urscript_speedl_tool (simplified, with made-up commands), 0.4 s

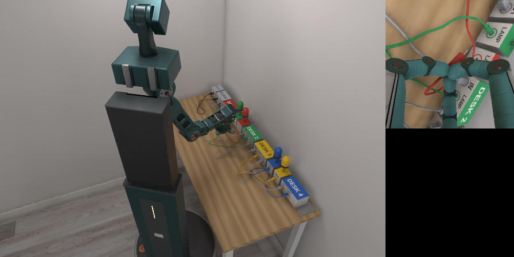R 156 1204 1318, 24 83 50, 84 -44 32, 0, tips 0 -10 137, 5 3 134, -9 5 137. Base. Camera 1287, -3 67 74, 100 4 0

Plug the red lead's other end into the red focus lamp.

speedl(in_tool([0.046, 0.051, 0.007, -0.43, -0.24, 0.99]), a=5)
rq_move(245)
set_thumb([0.000, 0.000, 0.000])
set_index([0.000, 0.000, 0.000])
set_middle([0.000, 0.000, 0.000])
set_base([0.000, 0.000, 0.000])
